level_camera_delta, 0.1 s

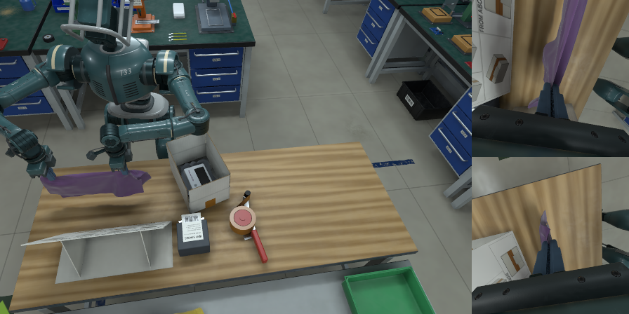R -647 969 634, -1 100 1, -15 -2 99, 2. L -381 969 669, 0 100 0, -14 0 99, 2. Base. Camera 1167, 4 79 61, 100 -5 0

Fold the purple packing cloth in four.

R499500500500500500498 L500500500500500500499 B500500500
